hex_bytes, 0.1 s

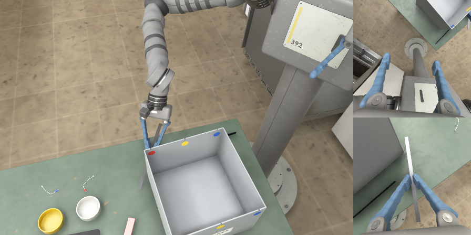R -79 876 529, -13 83 -54, -97 0 23, 5. L 389 492 461, 0 100 0, -75 0 67, 124. Camera 894, 1 80 60, 100 -1 0

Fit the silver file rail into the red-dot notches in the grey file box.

7A980A7C8800800800F25800800800800800800000
